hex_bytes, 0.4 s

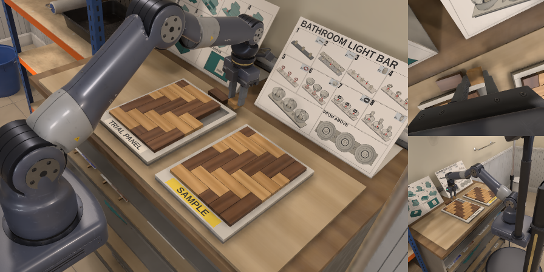R 156 684 991, 0 100 0, 59 0 -81, 34. Base. Camera 741, 5 65 76, 100 -8 0

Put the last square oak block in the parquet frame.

49B8846B98837F572CFEE800800800
